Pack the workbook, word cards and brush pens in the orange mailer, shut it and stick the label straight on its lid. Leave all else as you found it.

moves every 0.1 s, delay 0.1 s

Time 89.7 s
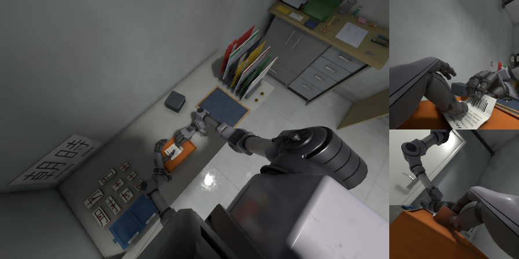C571 R482700293436547440466412467000t515543623i521554625m505554625r489547621l471551610e559647287 L468697290549537579548564440073t519495624i525407625m505407625r485407622l462408608e496652186

R498495498500500501500t500501499i500501500r500501500 Lt494507500
R500496499i500501500m500502500l500502500 Lt492509499
R501496501t501505499m500502500r500502500l500502500 Lt490511499
R504496504t501503498i500504500m500506500r500505500l499504500 Lt489512498
R505496506t502498498i501509500m500508500r498518502l498511500 Lt488513498
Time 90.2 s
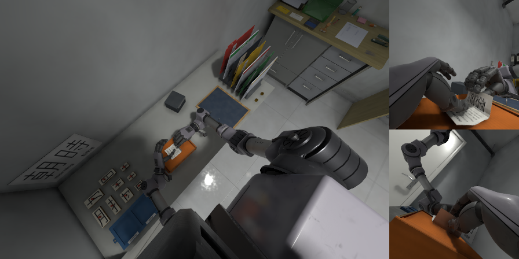C571 R481698292436547440467412467007t514534625i521557625m505556625r489549620l471553610e560648286 L468698291549537579548564440071t520493625i525407625m505407625r485407622l462408608e495652187

R509496509t502493498i501512500m500510500r498517501l497515500 Lt488514497
R512497512t502492498i501508500m500508500r499509500l498511500 Lt487515497
R517498515t500494500i500503500r500505500l499507500 Lt487516497
R520497519 Lt486516496
R519496518t499500501 Lt486517496
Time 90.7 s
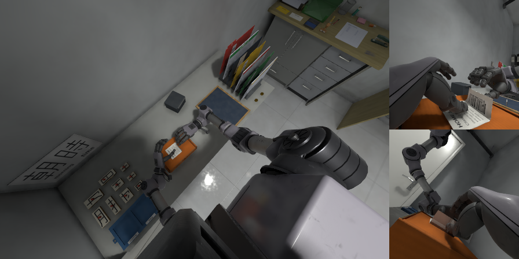C571 R487697297436547440467412467028t516525623i522568625m505568625r487567622l467569610e564647288 L468698291549537579549564440073t518495625i525407625m505407625r485407622l462408608e495652187

R511498509r500501500 Lt485517495
Lt485517495
Lt485518495
Lt484519494
hold
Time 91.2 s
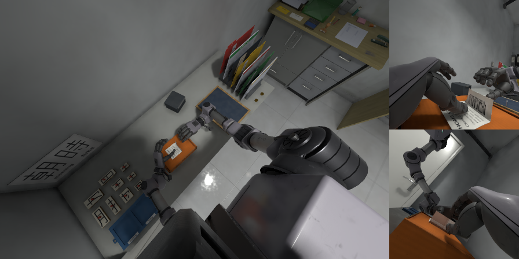C571 R491696301436547440467412467028t515525624i522568625m505569625r487568622l467569610e567646291 L468697291549536579549563440075t518497625i525407625m505407625r485407622l462408608e495652187

L501505497t483518494
L504500501500502502500t483518494
L508494506500504502500t483517493
R500500500 L512495512499506503500t486515494
L515499516498506503500t491509495
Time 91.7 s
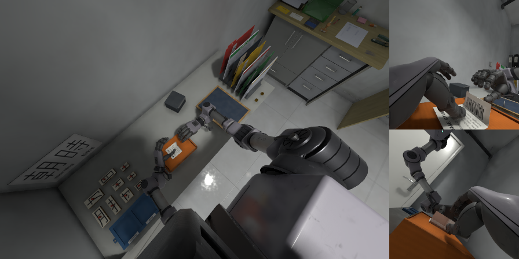C571 R491696301435547440467412467028t515525624i522568625m505569625r487568622l467569610e567646291 L471695294553538576546563437082t508504622i525407625m505407625r485407622l462408608e497651189

L516505518498506504500t495508497
L516508517499504503500t496508497
L513508512499502503500t498506498
L511507507500500501500t497509498
L505501501502499499500t498510498
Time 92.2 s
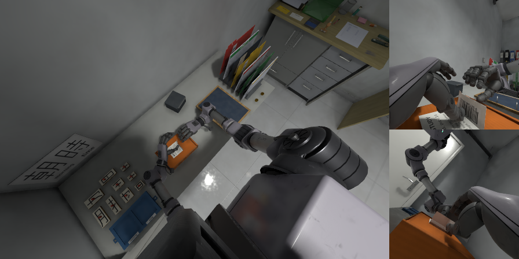C571 R491696301435547440467412467028t515525624i522568625m505569625r487568622l467569610e566646291 L476696300556542571539563433079t510501621i525407625m505407625r485407622l462408608e498650195

L498495495504498497500t498511498
L490493484504496497500t499510498
L485493476503494498500t501505499
L488495481t504496503
Lt505491504
